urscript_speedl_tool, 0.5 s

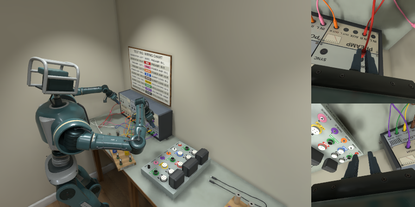R -39 718 1113, 33 93 17, -48 1 88, 25. L -383 799 1650, 41 84 35, -65 0 76, 11. Base. Camera 1779, -1 44 90, 100 2 0

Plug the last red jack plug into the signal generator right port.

speedl(in_tool([0.000, 0.000, 0.000, 0.00, 0.00, 0.00]), a=5) # right
rq_move(198) # right
speedl(in_tool([0.000, 0.001, 0.005, 0.00, 0.00, 0.00]), a=5) # left
rq_move(255) # left
set_base([0.000, 0.000, 0.000])
